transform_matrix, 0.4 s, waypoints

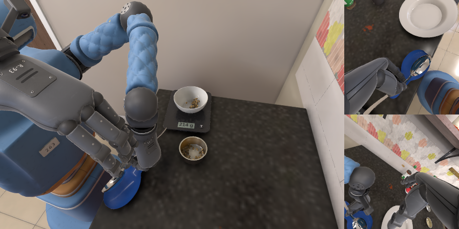R 540 -114 327, 0 0 -100, 100 0 0, 96, tips 17 -13 122, 29 106 124, 6 107 125, -18 107 121. L 491 -13 68, -63 14 -76, -68 36 64, 0, tips 17 -40 123, 24 -53 124, 6 -53 124, -13 -53 120. Camera 720 -222 549, -28 62 -74, 94 34 -6
right matrix: -0.001 1.000 -0.002 0.540 1.000 0.001 -0.001 -0.114 -0.001 -0.002 -1.000 0.327; gripper: 0.096; thumb: 0.017 -0.013 0.122; index: 0.029 0.106 0.124; middle: 0.006 0.107 0.125; ring: -0.018 0.107 0.121
left matrix: -0.359 -0.684 -0.635 0.491 -0.924 0.358 0.137 -0.013 0.133 0.636 -0.760 0.068; gripper: 0.000; thumb: 0.017 -0.040 0.123; index: 0.024 -0.053 0.124; middle: 0.006 -0.053 0.124; ring: -0.013 -0.053 0.120

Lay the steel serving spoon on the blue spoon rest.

right matrix: -0.001 1.000 -0.001 0.540 1.000 0.001 -0.001 -0.113 -0.001 -0.001 -1.000 0.327
left matrix: -0.316 -0.689 -0.652 0.488 -0.937 0.335 0.100 -0.017 0.150 0.643 -0.751 0.064; thumb: 0.021 -0.067 0.110; index: 0.023 -0.035 0.115; middle: 0.006 -0.046 0.120; ring: -0.013 -0.051 0.119
